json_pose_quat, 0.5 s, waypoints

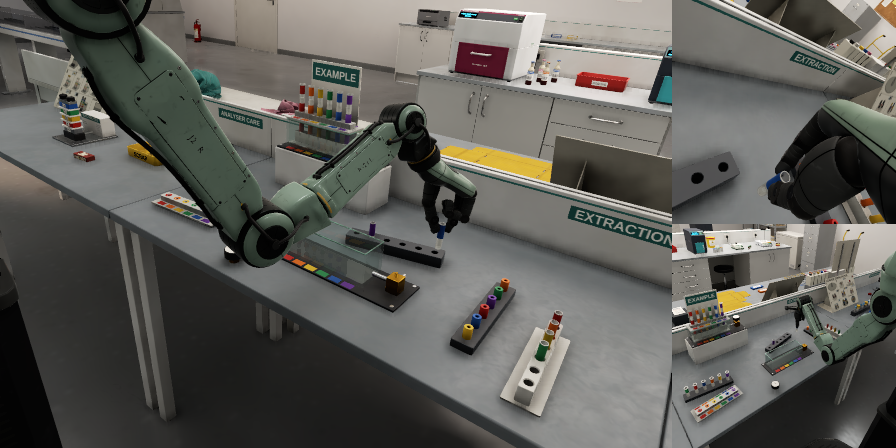R 705 -81 132, 0 0 -100, 84 -54 0, 1, tips 19 42 148, 21 71 150, 8 53 84, -13 49 75. Base. Camera -92 -591 587, 61 65 -45, 75 -66 5
{"arm": {"position": [0.705, -0.081, 0.132], "rotation": [0.000, 0.879, 0.477, 0.000], "gripper": 0.001, "thumb": [0.019, 0.042, 0.148], "index": [0.021, 0.071, 0.150], "middle": [0.008, 0.053, 0.084], "ring": [-0.013, 0.049, 0.075]}, "base": [0.000, 0.000, 0.000]}

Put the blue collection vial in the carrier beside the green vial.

{"arm": {"position": [0.623, -0.265, 0.146], "rotation": [0.000, 0.878, 0.478, 0.000], "gripper": 0.000, "thumb": [0.021, 0.046, 0.147], "index": [0.022, 0.068, 0.149]}}
